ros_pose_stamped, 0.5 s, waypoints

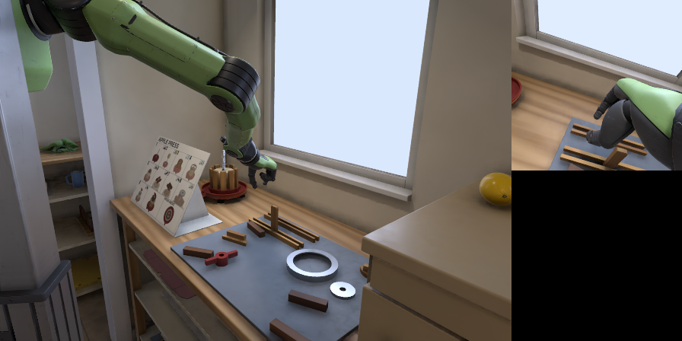R 361 -566 169, 33 4 -94, 45 -89 12, 13, tips 15 27 124, 15 67 125, 6 44 74, -10 40 66. Camera -696 -446 529, 95 -10 -28, -10 -100 0
pose: {position: {x: 0.3612, y: -0.5663, z: 0.1685}, orientation: {x: 0.957, y: 0.237, z: 0.169, w: 0.022}}
gripper: {position: 0.0132}
thumb: {thumb_x: 0.0147, thumb_y: 0.0270, thumb_z: 0.1242}
index: {index_x: 0.0151, index_y: 0.0665, index_z: 0.1254}
middle: {middle_x: 0.0064, middle_y: 0.0438, middle_z: 0.0744}
ring: {ring_x: -0.0100, ring_y: 0.0404, ring_z: 0.0658}

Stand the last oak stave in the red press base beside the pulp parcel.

pose: {position: {x: 0.2928, y: -0.6071, z: 0.1510}, orientation: {x: 0.954, y: 0.247, z: 0.161, w: -0.054}}
gripper: {position: 0.0130}
thumb: {thumb_x: 0.0148, thumb_y: 0.0272, thumb_z: 0.1242}
index: {index_x: 0.0144, index_y: 0.0670, index_z: 0.1255}
middle: {middle_x: 0.0064, middle_y: 0.0440, middle_z: 0.0741}
ring: {ring_x: -0.0099, ring_y: 0.0404, ring_z: 0.0658}
